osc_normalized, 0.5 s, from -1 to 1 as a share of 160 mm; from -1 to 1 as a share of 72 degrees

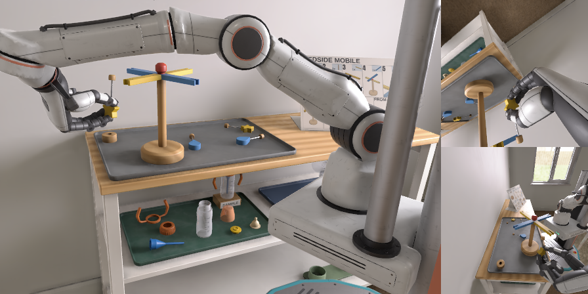R 610 353 168, 15 -97 -18, 56 23 -79, 22, tips 21 41 176, 34 83 179, 9 86 177, -15 61 79, -31 60 72. Camera -208 819 431, 62 -69 -36, -73 -68 4

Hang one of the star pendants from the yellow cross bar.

[-0.296, -0.006, 0.056, -0.104, -0.040, 0.011, 0.89, 0.000, 0.000, 0.000, 0.000, 0.000, 0.000, 0.000, 0.000, 0.000, 0.000, 0.000, 0.000, 0.000, 0.000, 0.000]
